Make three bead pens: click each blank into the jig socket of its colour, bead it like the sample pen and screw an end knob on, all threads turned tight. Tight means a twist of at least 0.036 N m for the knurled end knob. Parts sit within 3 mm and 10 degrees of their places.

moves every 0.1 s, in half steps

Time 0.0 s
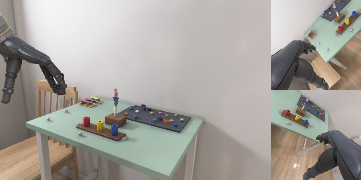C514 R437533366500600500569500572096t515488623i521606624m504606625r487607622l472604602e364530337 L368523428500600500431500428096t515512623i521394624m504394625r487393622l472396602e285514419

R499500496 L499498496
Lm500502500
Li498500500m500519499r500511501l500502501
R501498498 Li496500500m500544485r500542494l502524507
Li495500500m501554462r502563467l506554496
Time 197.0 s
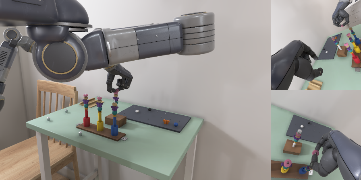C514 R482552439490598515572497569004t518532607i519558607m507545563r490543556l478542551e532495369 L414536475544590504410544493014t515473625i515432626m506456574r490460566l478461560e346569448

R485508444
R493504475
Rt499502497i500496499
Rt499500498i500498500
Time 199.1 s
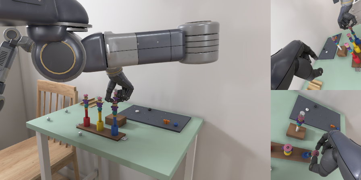C514 R480561431476597494570521568012t517527607i518563608m507544566r490541559l478541554e534500365 L414536475544590504410544493014t515473625i515432626m506456574r490460566l478461560e346569448

Rt500499500m500499505r500500503l500500502
Rm500500505r500500503l500500503
R499486498m499500505l500500502
R503460495r500500502l500500502
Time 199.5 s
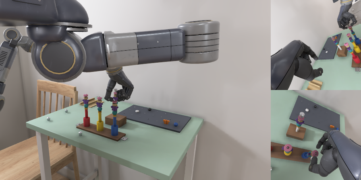C514 R481559431476597494570521568014t517527606i517567608m506544573r490541563l478540557e534500364 L414536475544590504410544493014t515473625i515432626m506456574r490460566l478461560e346569448

R511450489502488499500r500500502
R522458480507466496500m500500501
R532466471513452494500r500500502l500499501e498520385
R540472464517446493500r500499501e485538365
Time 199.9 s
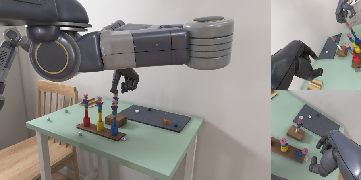C514 R486550427480598495550514585014t517527606i517567608m506544574r490541565l478540558e533500349 L414536475544590504410544493014t515473625i515432626m506456574r490460566l478461560e346569448

R544474463517444493500r500499501e474554364
R544476463517442493500l501499501e462566382
R543476466517442493500e458564404
R543476466515442494500e461566432
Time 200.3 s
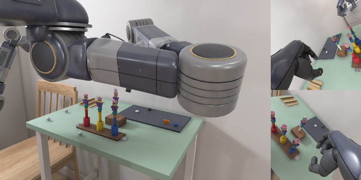C514 R495546420485599500515502599014t517527606i517567608m506544574r490540566l479539559e526512323 L414536475544590504410544493014t515473625i515432626m506456574r490460566l478461560e346569448

R544476463515442494500e465564455
R544476463517442493500e472558474
R542476464516442491500e483546490
R542476464514442492500e495532503
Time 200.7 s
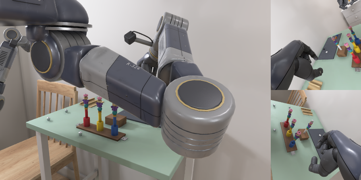C514 R506539412489599508467489594014t517527606i517567608m506544574r490540566l479539559e520525316 L414536475544590504410544493014t515473625i515432626m506456574r490460566l478461560e346569448

R542478464515444494500e502524514
R541478466515444494500e507518519
R531484475511458495500e511502520
R511492489503480497500e509496510
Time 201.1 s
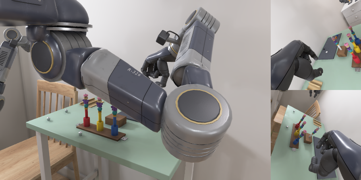C514 R514536406488598514438482576014t517527606i517567608m506544574r490540566l479539559e520529318 L414536475544590504410544493014t515473625i515432626m506456574r490460566l478461560e346569448

hold
R498498499
R498500499499500498500
hold
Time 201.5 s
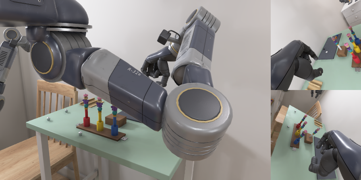C514 R513536406489598514437483576014t517527606i517567608m506544574r490540566l479539559e521529319 L414536475544590504410544493014t515473625i515432626m506456574r490460566l478461560e346569449

hold
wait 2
L498500499
R499500498e498496501 Le505498488
Re496494499 Le507494480
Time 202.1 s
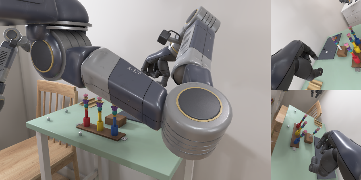C514 R514536406489599513437483576014t517527606i517567608m506544574r490540566l479539559e520528319 L414536475544590504410544492014t515473625i515432626m506456574r490460566l478461560e346569448

Re494492500 Le508492475
R498502499e491492498 L499502498e509492473
Re491488498 Le510488468
Re489486497 Le514486465
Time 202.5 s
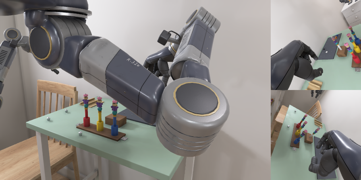C514 R514536406489598513437483576014t517527606i517567608m506544574r490540566l479539559e518526318 L414536475544590504411544493014t515473625i515432626m506456574r490460566l478461560e348567442

Re487484497 Le515482463
Re487484497 Le516480460
Re487484497 Le516478460
Re487484497 Le516476460
